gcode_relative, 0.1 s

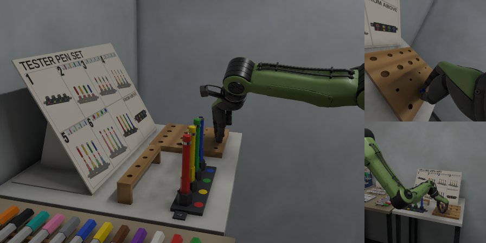R 456 -481 884, 1 -4 -100, 42 -91 4, 2, tips 15 34 124, 16 58 126, 7 44 66, -10 41 58. Camera 269 366 1208, 31 -90 -31, -94 -34 3

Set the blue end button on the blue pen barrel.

G91 G1 X0.5 Y0.5 Z8.4 A0.0 B0.1 C-1.6 S0.0
